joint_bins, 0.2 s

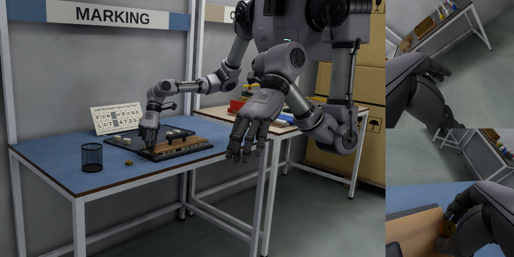R joints -12 36 104 65 -66 -56, 370 -363 53, 1 -2 -100, 54 84 -1, 33, tips 15 22 124, 23 71 125, 5 70 125, -11 40 66, -27 37 60. L joints -4 7 139 -9 -101 23, 380 330 260, 1 0 -100, -91 -42 -1, 96, tips 15 12 123, 26 -105 124, 5 -106 125, -16 -106 122, -40 -102 103. Torso joints 509. Base. Camera 812 952 501, -41 -87 -26, -91 41 5

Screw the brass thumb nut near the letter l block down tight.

160 118 100 140 64 51 77 128 130 128 128 126 128 128 128 128 128 128 128 128 128 128 128 128 128 128 128 128 255 128 128 128 128 128 128 128 128 128 128 128 128 128 128 128 128 128 128 128
